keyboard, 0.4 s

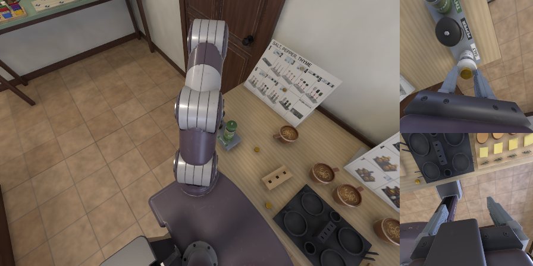R 435 518 -169, 1 100 -1, 57 -1 -82, 94. L 46 653 577, 0 100 1, -100 0 -4, 39. Base. Head 55 60. Camera 1692, 0 87 50, 100 0 0

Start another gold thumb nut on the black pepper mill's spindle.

L> d1 r9 x1
